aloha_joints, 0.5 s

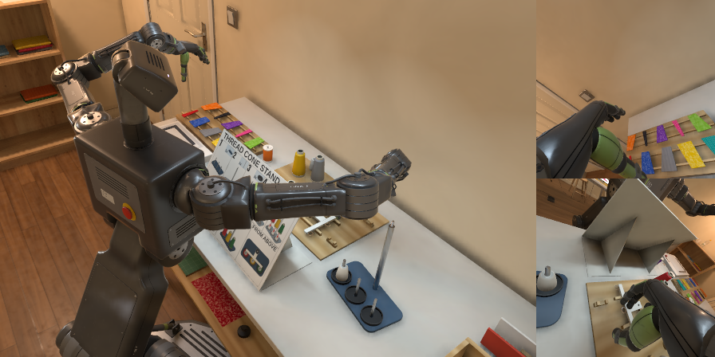R joints 97 52 -116 65 137 -90 -116, 465 -349 105, -1 0 -100, -51 86 0, 42, tips 15 18 124, 24 75 126, 6 76 125, -10 40 66, -22 38 59. L joints 99 73 -76 104 71 -67 33, 543 371 330, 26 0 -96, -96 1 -26, 96, tips 15 12 123, 21 -106 124, 4 -106 125, -13 -107 122, -28 -104 102. Torso joints 450. Base. Camera -474 -771 1008, 62 49 -61, 63 -78 2
[1.733, 1.273, -1.324, 1.811, 1.238, -1.162, 0.576, 1.00, 0.015, 0.012, 0.123, 0.021, -0.106, 0.124, 0.004, -0.106, 0.125, -0.013, -0.107, 0.122, -0.028, -0.104, 0.102, 1.699, 0.914, -2.016, 1.130, 2.391, -1.567, -2.021, 0.44, 0.015, 0.018, 0.124, 0.024, 0.075, 0.126, 0.006, 0.076, 0.125, -0.010, 0.040, 0.066, -0.022, 0.038, 0.059, 0.450, 0.000, 0.000, 0.000]

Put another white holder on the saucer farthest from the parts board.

[1.732, 1.273, -1.324, 1.812, 1.238, -1.162, 0.576, 1.00, 0.015, 0.012, 0.123, 0.021, -0.106, 0.124, 0.004, -0.106, 0.125, -0.013, -0.107, 0.122, -0.028, -0.104, 0.102, 1.625, 0.822, -1.946, 1.036, 2.454, -1.188, -1.517, 0.44, 0.015, 0.019, 0.124, 0.024, 0.075, 0.126, 0.006, 0.076, 0.125, -0.010, 0.040, 0.066, -0.021, 0.038, 0.059, 0.450, 0.000, 0.000, 0.000]
